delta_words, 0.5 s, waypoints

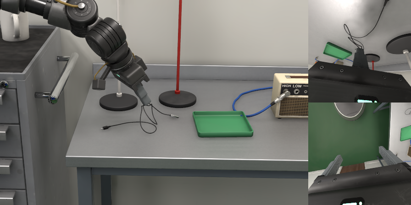R 59 110 730, 0 100 0, 1 0 100, 110. L -16 508 1224, 45 86 26, -50 0 87, 0. Camera 579, 1 39 92, 100 -1 0

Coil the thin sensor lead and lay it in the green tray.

R right 0 L left 2 down 46 away 4 tipaway 0 open 1
